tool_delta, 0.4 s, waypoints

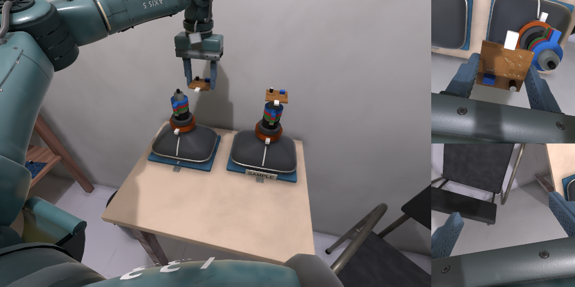R 435 66 133, 0 100 0, -92 0 39, 110. L -40 264 518, 0 100 0, -97 0 24, 57. Base. Head 23 44. Camera 539, 0 69 72, 100 0 0

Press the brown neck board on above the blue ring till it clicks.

L502530500500500500490 B500500500
